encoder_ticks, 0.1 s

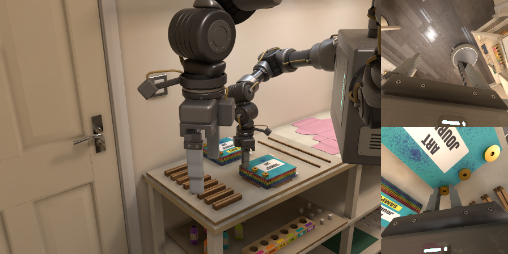R joints 74 48 -101 113 -72 -19 132, 417 -315 855, 0 0 -100, -36 93 0, 22. L joints -7 134 10 112 -70 39 126, 384 501 1247, 0 0 -100, 0 -100 0, 110. Torso joints 812. Base. Camera 258 1029 1521, 25 -90 -35, -97 -25 -4
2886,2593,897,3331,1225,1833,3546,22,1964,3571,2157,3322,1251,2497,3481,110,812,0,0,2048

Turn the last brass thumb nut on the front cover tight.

2885,2592,897,3332,1224,1832,3548,32,1964,3571,2157,3321,1251,2497,3480,110,812,0,0,2048
